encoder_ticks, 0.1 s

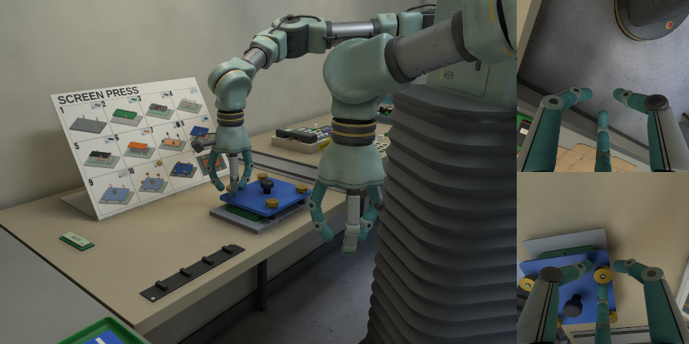R joints 89 17 -109 72 -109 84 -61, 581 -97 858, 0 0 -100, 2 -100 0, 36, tips 0 -26 147, 22 13 147, -22 13 147. L joints 109 51 -125 112 -109 80 -130, 452 291 921, 0 0 -100, -96 -29 0, 36, tips 0 26 146, 23 -13 147, -23 -13 147. Torso joints 375. Base. Camera 675 832 1229, -16 -93 -34, -99 16 0
3064,2242,803,2869,811,3002,1355,36,0,-26,147,22,13,147,-22,13,147,3289,2633,631,3324,807,2964,570,36,0,26,146,23,-13,147,-23,-13,147,375,0,0,2048

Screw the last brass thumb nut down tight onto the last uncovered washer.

3082,2238,769,2873,845,2971,924,35,0,-26,147,22,13,147,-22,13,147,3289,2633,631,3324,807,2964,571,37,0,27,146,23,-14,147,-23,-13,146,375,0,0,2048
